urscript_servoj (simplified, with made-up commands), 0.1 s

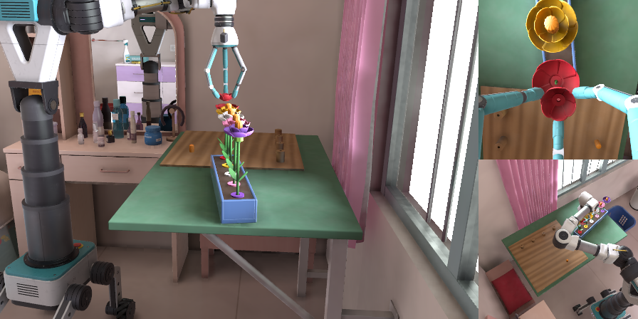R joints 104 32 80 125 81 83 -52, 27 -676 1046, -4 -4 -100, 27 96 -5, 43, tips 0 -28 199, 24 14 200, -24 14 200. Torso joints 394. Base. Camera -1352 -1036 1253, 94 21 -28, 23 -97 2
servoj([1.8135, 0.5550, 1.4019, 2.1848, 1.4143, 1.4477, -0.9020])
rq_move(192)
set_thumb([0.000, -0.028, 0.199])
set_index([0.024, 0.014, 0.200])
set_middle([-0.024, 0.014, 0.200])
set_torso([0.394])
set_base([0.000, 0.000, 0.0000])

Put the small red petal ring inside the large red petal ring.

servoj([1.8139, 0.5993, 1.4026, 2.1559, 1.4178, 1.4474, -0.8557])
rq_move(215)
set_thumb([0.000, -0.025, 0.199])
set_index([0.021, 0.013, 0.198])
set_middle([-0.021, 0.013, 0.199])
